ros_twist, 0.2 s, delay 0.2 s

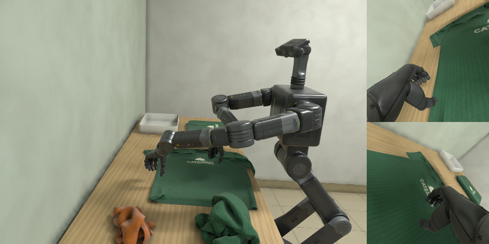R 363 -3 75, 3 -3 -100, 66 -75 4, 50, tips 15 15 124, 21 79 125, 4 79 125, -13 80 122, -28 81 110. L 645 167 73, 2 -3 -100, -59 81 -3, 50, tips 15 -14 124, 21 -79 125, 4 -79 125, -13 -79 121, -28 -82 109. Base. Camera 500 1340 678, 3 -96 -29, -100 -5 5

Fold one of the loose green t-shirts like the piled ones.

right_twist: {linear: {x: 0.000, y: 0.000, z: 0.000}, angular: {x: 0.00, y: 0.00, z: 0.00}}
right_gripper: {position: 0.049}
right_thumb: {thumb_x: 0.000, thumb_y: 0.000, thumb_z: 0.000}
right_index: {index_x: 0.000, index_y: 0.000, index_z: 0.000}
right_middle: {middle_x: 0.000, middle_y: 0.000, middle_z: 0.000}
right_ring: {ring_x: 0.000, ring_y: 0.000, ring_z: 0.000}
right_little: {little_x: 0.000, little_y: 0.000, little_z: 0.000}
left_twist: {linear: {x: -0.001, y: -0.002, z: 0.000}, angular: {x: 0.00, y: 0.00, z: 0.00}}
left_gripper: {position: 0.050}
left_thumb: {thumb_x: 0.000, thumb_y: 0.000, thumb_z: 0.000}
left_index: {index_x: 0.000, index_y: 0.000, index_z: 0.000}
left_middle: {middle_x: 0.000, middle_y: 0.000, middle_z: 0.000}
left_ring: {ring_x: 0.000, ring_y: 0.000, ring_z: 0.000}
left_little: {little_x: 0.000, little_y: 0.000, little_z: 0.000}
cmd_vel: {linear: {x: 0.000, y: 0.000}, angular: {z: 0.00}}
